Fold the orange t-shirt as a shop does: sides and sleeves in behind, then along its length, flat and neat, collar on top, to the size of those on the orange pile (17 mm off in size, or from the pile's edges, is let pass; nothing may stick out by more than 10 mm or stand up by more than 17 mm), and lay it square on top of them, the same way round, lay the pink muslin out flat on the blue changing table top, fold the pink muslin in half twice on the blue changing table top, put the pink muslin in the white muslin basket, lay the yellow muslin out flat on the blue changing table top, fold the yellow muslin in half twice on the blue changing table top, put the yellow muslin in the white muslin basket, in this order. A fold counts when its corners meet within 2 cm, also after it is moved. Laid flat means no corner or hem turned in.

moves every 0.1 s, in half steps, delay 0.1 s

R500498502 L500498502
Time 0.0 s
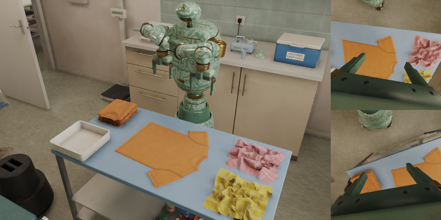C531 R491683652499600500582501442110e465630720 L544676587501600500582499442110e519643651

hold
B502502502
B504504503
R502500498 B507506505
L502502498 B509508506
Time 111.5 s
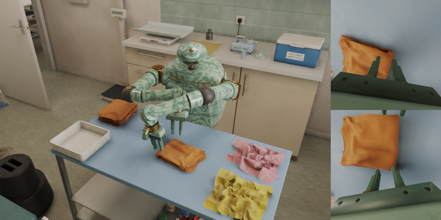C531 R511731568497596471406507534032e445691610 L488733538520598498420517557032e545667561

R490508502498518494500 L500504506
R490508502498518492500 L500504504
R490510502498516492500 L500504504
R490510500498516494500e490504506 L500504504
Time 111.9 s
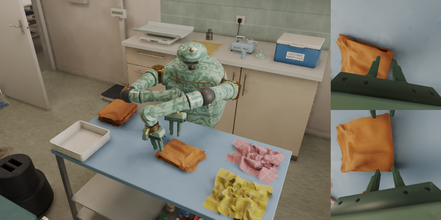C531 R509733569498595470413513547032e443692611 L488734539520598498420517557032e545668561

R492508500500516494500e490496506 L500504506
R494506502500514496500e492498506 L502504504
hold
hold
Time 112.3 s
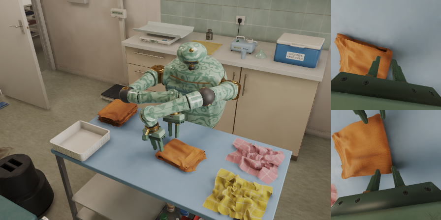C531 R507735568499595470419517556032e441693613 L488735540520598498420517557032e545668561

R500500500500500500500 L500498502
hold
L500498502
hold
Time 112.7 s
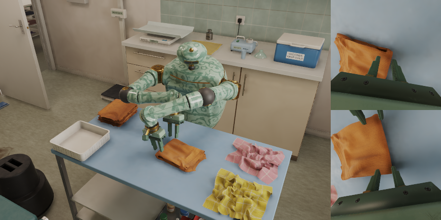C531 R506735568498595469420517557032e441693613 L488735540520598498420517557032e545668561

R500500504 L500502502
R498504506 L498506502
R496508508 L496510504
R496512510 L496512504500498500500
R498514508498500498500 L498514504
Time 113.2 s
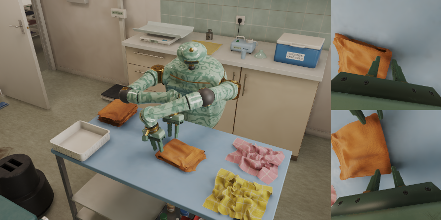C531 R506736569498595470420517557032e440694613 L487737540520598498420517557032e545669561

R500514504 L500516502
R500516502500500500500 L500516502
R500516502 L500516502
R500516502 L500514502
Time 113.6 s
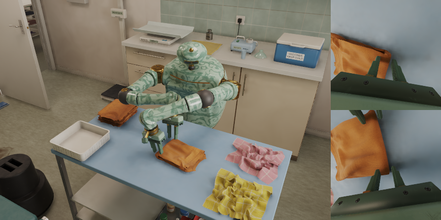C531 R505740570499595469420518557032e439696614 L487740541520598499419517557032e544671560

R500512502e498500500 L502512500
R500508500e498494500 L502508500
R500502500
hold
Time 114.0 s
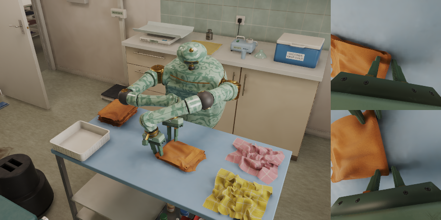C531 R505743570499595469420518557032e439697614 L487743541520598499419517557032e544673560

hold
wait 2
R502500500 L500500502
R500502500 L500502502
R500504500 L502504500
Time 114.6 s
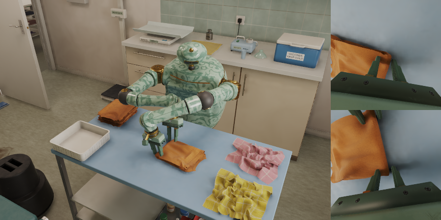C531 R505743570499595469420518557032e439697614 L487743541520598499419517557032e544673560

R500504500 L502506500
R502504498 L502506500
R502504498 L502504502
R500504500 L502504502
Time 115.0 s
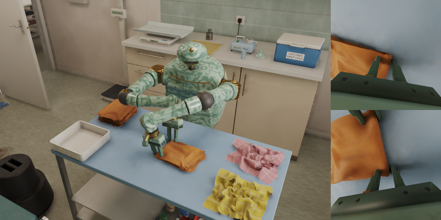C531 R505744570499595469420518557032e439698614 L487745541520598499419517557032e544673560

R500504500 L502504500
R500504500 L502504500
hold
R500504500
L502504500
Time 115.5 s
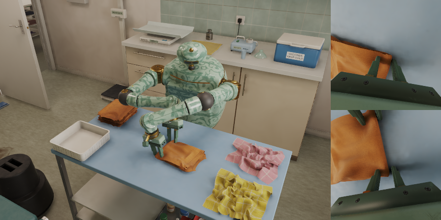C531 R505745570499595469420518557031e439698614 L487745541520598498419517557032e544674559

hold
L502504500
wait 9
R500504498500500500496 L502504500500500500496
R502504498 L502504500500500498500
R504502498500500500496 L504504500502500498495
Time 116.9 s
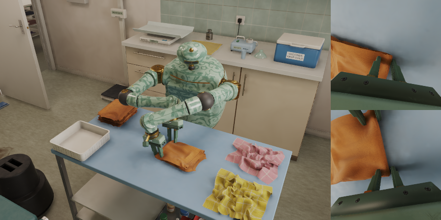C531 R505745570499595469420518557028e439698614 L488745541520598498419518557028e544674559

L504506500502500498500
R502504498500502498495 L504506500500500498496
R504504496 L504504498
R504504496500500500496 L506504498500500498494
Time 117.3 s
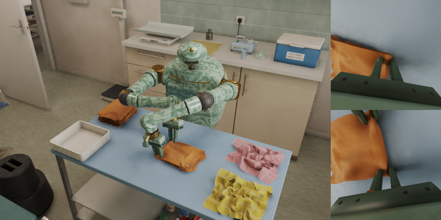C531 R506745569500595468420519557019e439698614 L488745540522598498420519557021e544674560

R504504496498500500500
R504504498498500498495 L506506498500500500495
R504504498 L506504496
R504506496500500500497 L506506496500500498495
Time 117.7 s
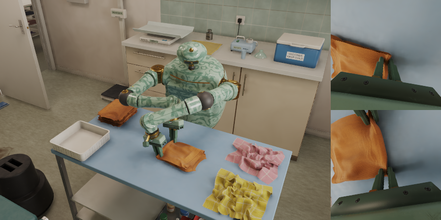C531 R507744569501594467420521557012e439699614 L489745540522597497420520557014e544673560

R506506496500500500500 L506506496
R506504496500500498497 L508506496498500498496
L508504496498500498500
R504506498
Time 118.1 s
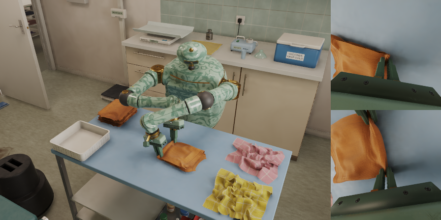C531 R507744568501594467421521557007e440699614 L489744539523597496420521557009e544673560

R504506500500500498500 L504504500500500498500
L504504500500500496500
R502504500
L502506500
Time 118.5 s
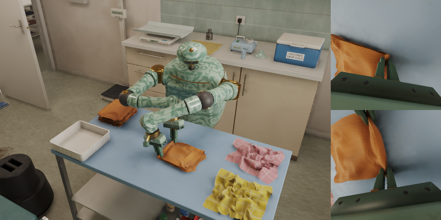C531 R507744568502594466421522557007e440699614 L490744539525597496421523556009e544673560

L502506500500500500500
L502504500
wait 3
R504494500500498498500 L504494500
R506482498 L506482498
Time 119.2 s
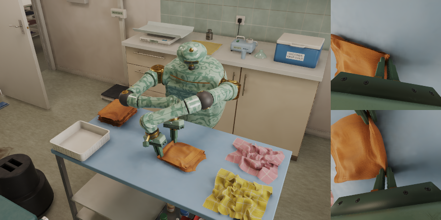C531 R508744568502594466421522557007e440699614 L490744539525597496421523556009e544673560

R508476498 L508478498
R508476500 L508478500500500502500
R506476500 L506476500
R504474500 L504474500
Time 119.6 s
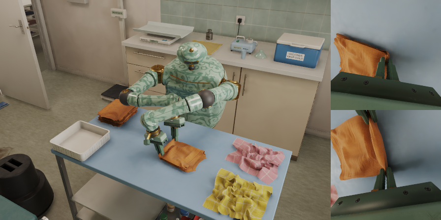C531 R509740568503594466421523556006e440697613 L491741539524597496421522556008e545670560

R506472500 L506474500
R506470498 L506474498
R508470498 L506472498
R508470498 L506470498
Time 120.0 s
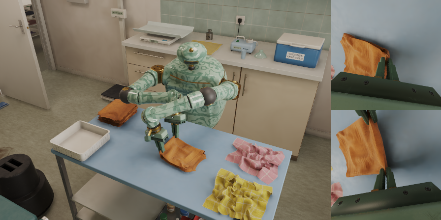C531 R510734567503594466421523556006e441693612 L492735538524597496420522556008e547666560

R508468498 L508468498
R508468498 L508470498
R508466498500500502500 L508468498
R508466496 L508466498
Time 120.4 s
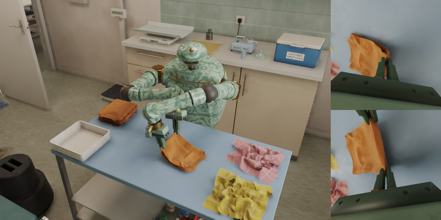C531 R511728567503594466421523556006e443689611 L493729538524597496420522556008e548663560

R508464496 L508466498502500502500
R510462496502500500500 L508466498
R510462496 L508464496
R510462496 L508462496
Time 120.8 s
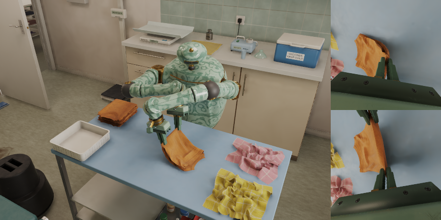C531 R513720566502594467420522556006e446683610 L495722537523597497420521557008e551659561

R510458496500498502500 L510460496502500502500
R512456496502498504500 L512460496502498502500
R514454494502496504500 L516456492502496504500
R514454492502496504500 L516456492502496504500
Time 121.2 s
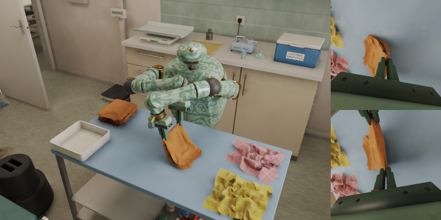C531 R515712564501595468420520556006e449676609 L497713536522598498420519556008e553655562

R512454492502496504500 L514454490504496504500
R512454492504494506500 L516456490504496506500
R512452492504492506500 L516454490504494506500
R512454494504492506500 L516456490504492506500
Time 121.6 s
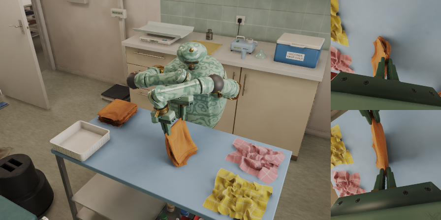C531 R518702563499596471417515553006e455668609 L500704533518598501417515554008e556651562

R508458494504492508500 L514458490504492508500
R504460494504492508500 L512460490504492508500
R502464496502492508500 L510464492504490508500
R496470498502490508500 L506468494504490508500
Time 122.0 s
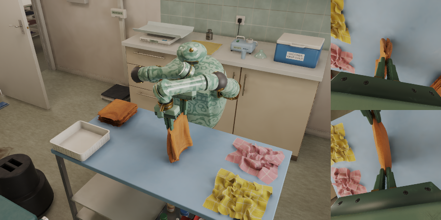C531 R519693561495596474413509549006e461659610 L503695531513599505414509550008e559648563

R490472498504488508500 L502472492504488508500
R486474498504484508500 L502474490504486508500
R480476498504482510500 L500476488504482508500
R474476496504480510500 L498476488504478510500
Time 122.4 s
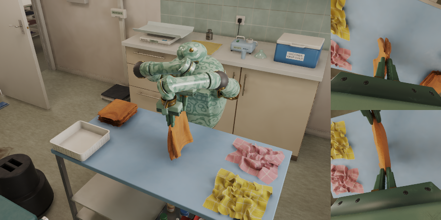C531 R518687560492597476409503541006e464653612 L504689529506599509409502542008e560647563

R470476496502476510500 L496478486504476510500
R464478494502474512500 L494478484504474512500
R460480492502472512500 L492480484502472512500
R460482490502470512500 L494482484502470512500
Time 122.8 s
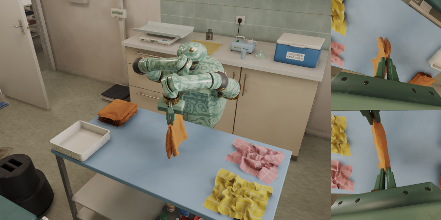C531 R511683559488596476403494525006e463649615 L503685526497599512403494525008e560648562

R456482488500470512500 L492482484502468512500
R456484488500468512500 L492484484502468512500
R456486486500468512500 L492486486500470512500
R456486486500470514500 L492486488500470512500
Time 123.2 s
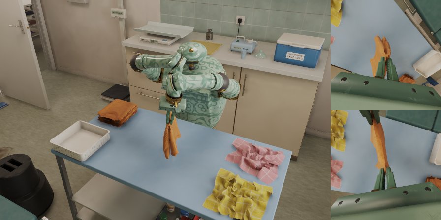C531 R502679556486596474401486502006e459646619 L501681522485598511401485503007e562649561

R458488486498472512500 L492486488498470512500
R460490484498472512500 L492488490498472512500
R462494484496474510500 L492492490498474510500
R466494484496476510500e480508504 L494494490498476510500
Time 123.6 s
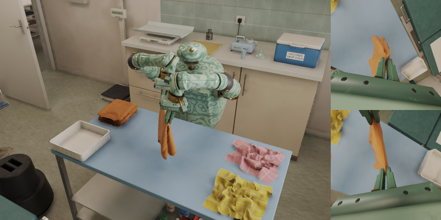C531 R492677552483594470405476479006e454645622 L499679519474596505405476479007e568648559

R466494484496476510500 L494494492496476510500
R468494484496478510500 L494494494496476508500
R470494484496478508500 L494492494496478508500
R470494484496478508500 L492494494496478508500
